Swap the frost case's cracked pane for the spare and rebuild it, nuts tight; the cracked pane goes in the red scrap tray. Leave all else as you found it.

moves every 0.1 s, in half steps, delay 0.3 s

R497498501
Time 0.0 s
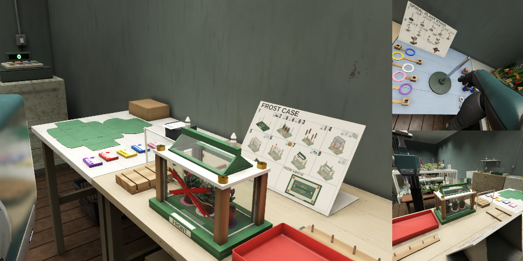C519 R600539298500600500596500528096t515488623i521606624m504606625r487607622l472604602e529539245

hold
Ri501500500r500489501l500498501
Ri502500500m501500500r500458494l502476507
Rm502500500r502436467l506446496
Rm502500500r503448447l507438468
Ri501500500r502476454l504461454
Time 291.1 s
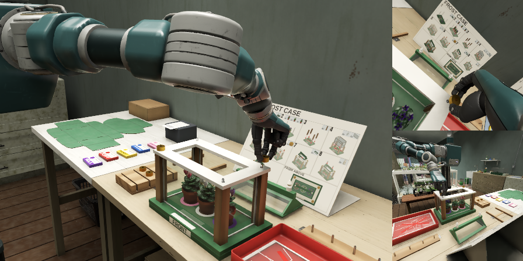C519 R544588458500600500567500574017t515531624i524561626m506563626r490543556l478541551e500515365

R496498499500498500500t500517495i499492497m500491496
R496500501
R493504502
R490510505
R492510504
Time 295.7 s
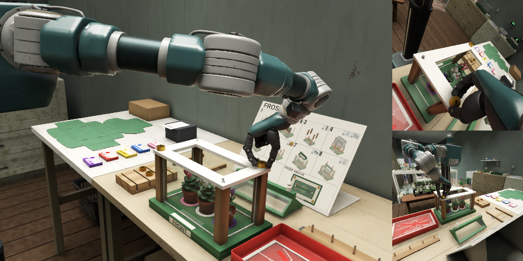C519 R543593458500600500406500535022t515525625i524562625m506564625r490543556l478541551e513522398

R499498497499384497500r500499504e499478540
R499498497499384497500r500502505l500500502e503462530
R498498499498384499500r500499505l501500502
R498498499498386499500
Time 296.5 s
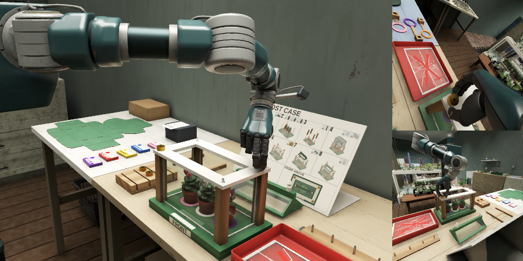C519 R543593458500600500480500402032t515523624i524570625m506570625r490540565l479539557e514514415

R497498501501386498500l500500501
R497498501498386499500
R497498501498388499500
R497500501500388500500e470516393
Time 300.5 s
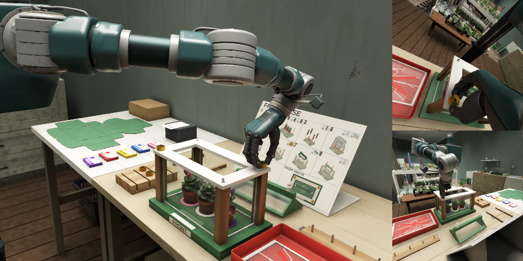C519 R543593458500600500405500468018t515529624i524562625m506561625r490542556l478541551e514521412

R496498499503596499500t501507498i499498499m500498499
R496498499503550499500t501501500i500499500m500499500
R496498501503494499500t501499500i500501500m500500499
R496498501501438498500t501498500i500501500m500501500
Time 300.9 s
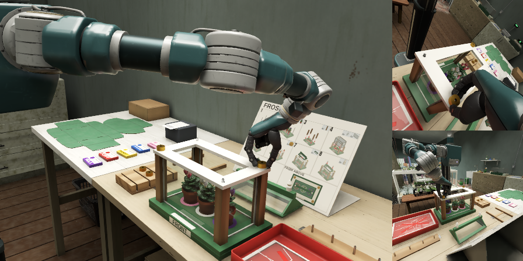C519 R543593458500600499414500551018t514529624i524562625m506562625r490543556l478541551e512521394

R496498501499400497500t501498500i500502500m500502500
R496496501500386500500t500497500i500503500m500502500
R494496500500386500500t500496500i500504500m500504500
R494498500499386497500i500504500m500505500r500499501l500499501
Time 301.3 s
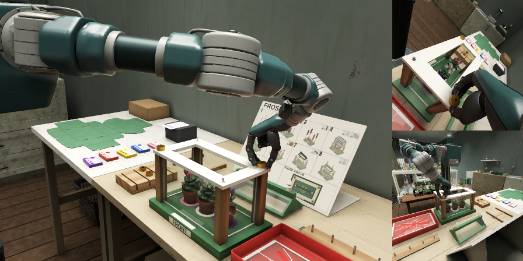C519 R543593458500600500415500552021t514527624i524563625m506563625r490543556l478541551e512522393

R496498499499384497500t501499500i500503500r500500503l501498503
R496498499498384499500i500502500m500503500r500499504l500498505
R497496501498384499500r500499503e499464527
R498498499499386497500r500497504
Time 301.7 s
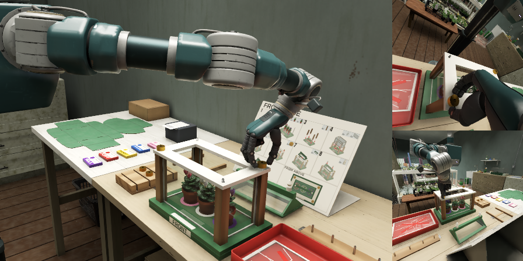C519 R543593458500600501404500470029t514523624i524567625m506567625r490543556l478541551e514522412

R498498499499386497500r500498504l500500502
R496498499498386499500e501470479
R496498499498386499500r500500502l501500502
R497498501500388500500r500500502
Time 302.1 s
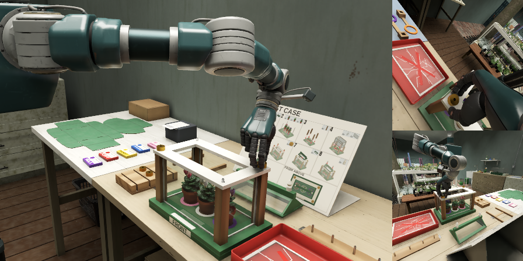C519 R543593458500600501461501408031t515524624i524569625m506570626r490541561l478539556e514515416

R497498501500388500500r500500502l501500502
R498498499498386499500
R496498499498386499500
R496500501500388500500e480510396
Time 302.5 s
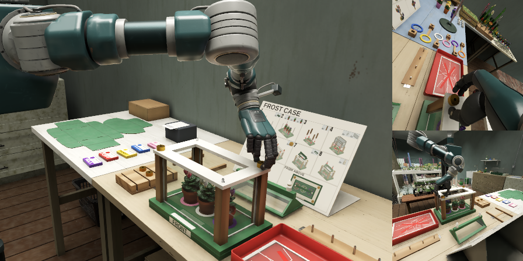C519 R543593458500600500545500411031t515524624i524569625m506570626r490540564l479539558e514509408

R497500501500388500500e472528389
R498500499501388498500
R499500497501392498500t500503501i500498501m500497500
R500498500501408498500t501503500i500499500m500497499
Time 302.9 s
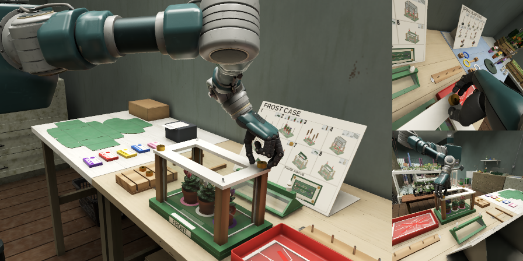C519 R543593458499600499597501476031t515524624i524569625m506570626r490540566l479539559e511508390

R500500500502422501500t500500501m500499500
R500500500502436501500t500504500i500495500m500495500
R500498500502466501500t500504500i500495500
Rt500506500i500495500m500495500
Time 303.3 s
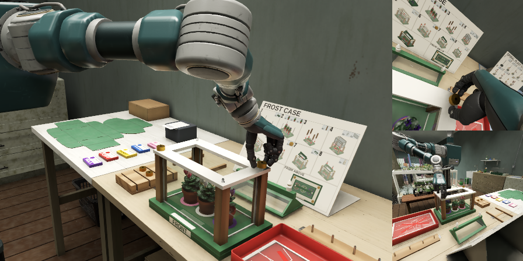C519 R543593458500600499586500552028t515525624i524568626m506568625r490540566l479539559e504511371

Rt500505500i500494500m500499500
Rt500502499i500498499m500498499
Rt501507498i499496499m500496498r500500499l500500499
Rt501509497i499496498m500494498r500500497l500500497
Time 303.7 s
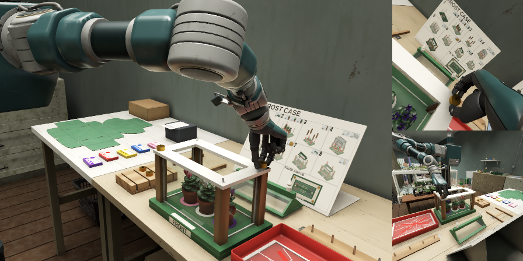C519 R543593458500600500567500574021t515529625i524564626m506565626r490540566l479539559e502510368

Rt501508498m500495498
Rt501508498i499495499r500500497
R496496501m500495498r500500497l501501498
Rl501501498
